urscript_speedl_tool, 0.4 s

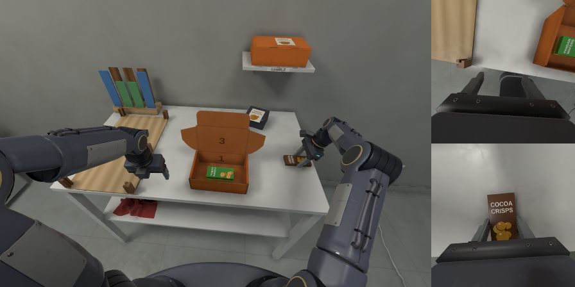R 400 670 551, -34 94 2, 7 0 100, 56. L -226 546 374, 0 98 18, 100 0 -1, 84. Base. Head 0 45. Camera 688, 0 71 70, 100 0 0

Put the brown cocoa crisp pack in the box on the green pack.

speedl(in_tool([0.030, 0.000, -0.108, 0.00, 0.00, 0.00]), a=5) # right
rq_move(131) # right
speedl(in_tool([0.000, 0.000, 0.000, 0.00, 0.00, 0.00]), a=5) # left
rq_move(60) # left
set_base([0.000, 0.000, 0.000])
set_head([0.00, 0.00])
